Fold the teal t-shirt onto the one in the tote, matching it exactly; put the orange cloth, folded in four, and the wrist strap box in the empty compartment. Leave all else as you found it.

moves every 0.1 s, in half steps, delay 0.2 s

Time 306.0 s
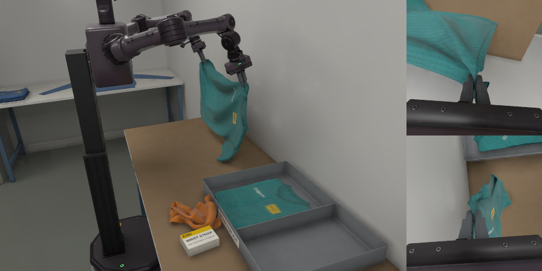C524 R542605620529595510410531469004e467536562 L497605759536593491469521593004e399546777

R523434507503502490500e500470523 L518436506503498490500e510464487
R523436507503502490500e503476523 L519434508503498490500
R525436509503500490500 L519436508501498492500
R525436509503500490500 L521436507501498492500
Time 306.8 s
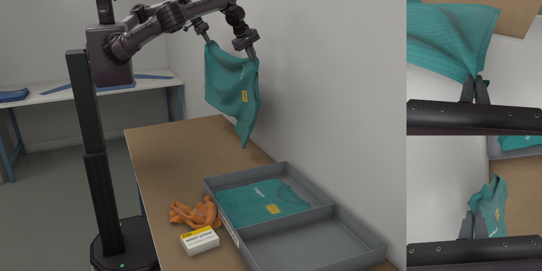C524 R554578624541590514415544471004e466525569 L507578763547588496469521593004e400531773

R508474504502500496500 L507476502502500496500
R503486500 L501488502
hold
L496498498
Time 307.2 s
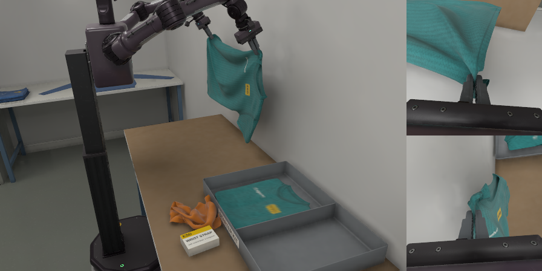C524 R557571625544588515416547472004e466522572 L510571764550586497469521593004e402527770

hold
hold
hold
hold
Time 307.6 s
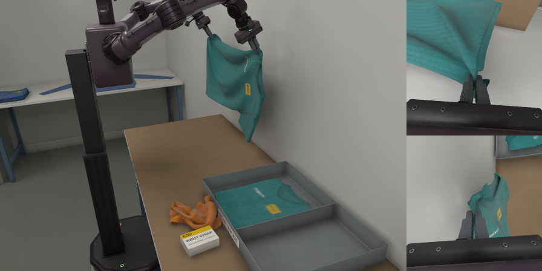C524 R557571625544588515416547472004e466522572 L510571764550586497469521593004e402527770

hold
hold
hold
hold
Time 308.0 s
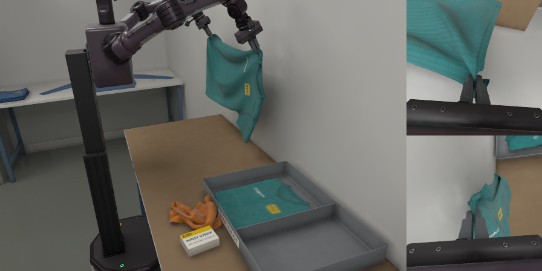C524 R557571625544588515416547472004e466522572 L510571764550586497469521593004e402527770

hold
hold
hold
hold
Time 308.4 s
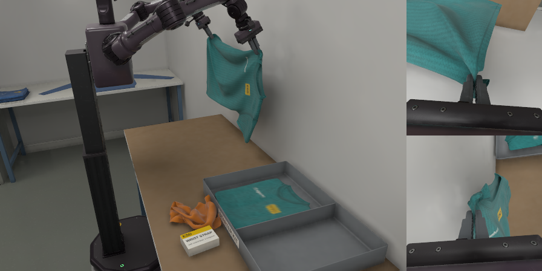C524 R557571625544588515416547472004e466522572 L510571763550586497469521593004e402527770

hold
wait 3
R503506500 L502508503
R510516503 L509518505
R516526508 L518526506
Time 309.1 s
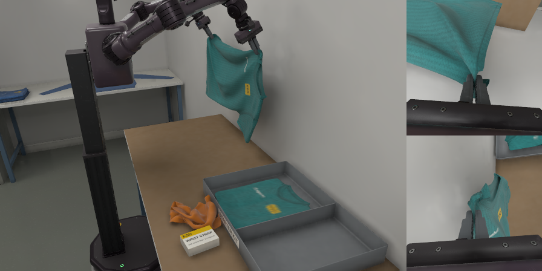C524 R557571625544588515416547472004e466522572 L510571764550586497469521593004e402527770

R522534508 L522532508
R523542507499500498500 L523542510
R521546507 L523546510
R512546506 L515548506
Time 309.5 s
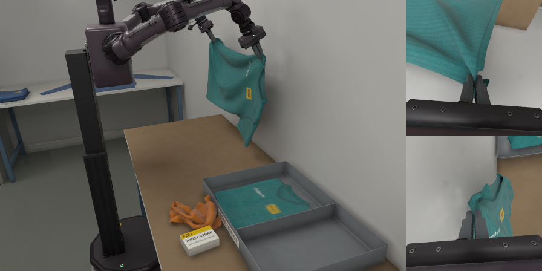C524 R562578626544589515416547472004e468525575 L515578766550586497469521593004e405529770

R506546501 L507546502
R498544497500500500500 L497542500498500501500
R489542496500500503500e508512507 L490540497
R479540493498500504500 L479542493500500503500
